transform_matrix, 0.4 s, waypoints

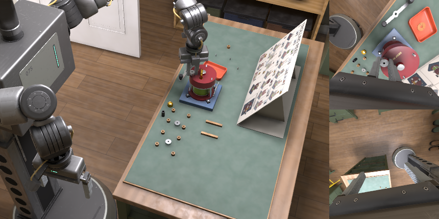R 440 -371 458, 0 0 -100, -99 -10 0, 110. L 509 438 158, 0 0 -100, 86 52 0, 22. Base. Camera 868 -813 1418, -23 61 -76, 93 37 2
right matrix: 0.104 -0.995 0.001 0.440 -0.995 -0.104 -0.002 -0.371 0.002 -0.001 -1.000 0.458; gripper: 0.110
left matrix: -0.516 0.856 0.001 0.509 0.856 0.516 0.000 0.438 0.000 0.001 -1.000 0.158; gripper: 0.022
base: 0.000 0.000 0.000

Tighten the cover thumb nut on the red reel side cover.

left matrix: 0.408 0.913 0.002 0.509 0.913 -0.408 -0.001 0.438 0.000 0.002 -1.000 0.158; gripper: 0.033
